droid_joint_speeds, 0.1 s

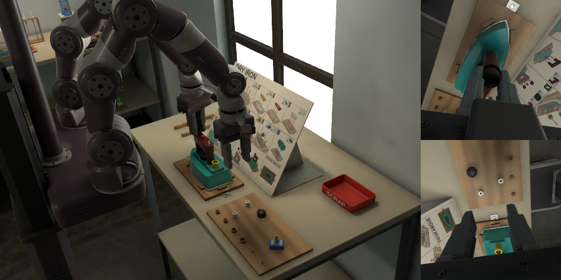R joints 14 4 22 117 0 37 -104, 358 -263 1008, 1 0 -100, -100 0 -1, 44. L joints -31 12 29 100 0 39 138, 368 0 977, 0 0 -100, 96 29 0, 23. Torso joints 716. Base. Camera -113 -1151 1664, 36 79 -51, 88 -46 -10

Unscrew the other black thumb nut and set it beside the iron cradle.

[0.00, 0.00, 0.00, 0.00, 0.00, 0.00, 0.00, 0.54, 0.00, -0.01, 0.01, 0.01, 0.02, -0.02, 1.56, 1.00, 0.000, 0.000, 0.000, 0.00]
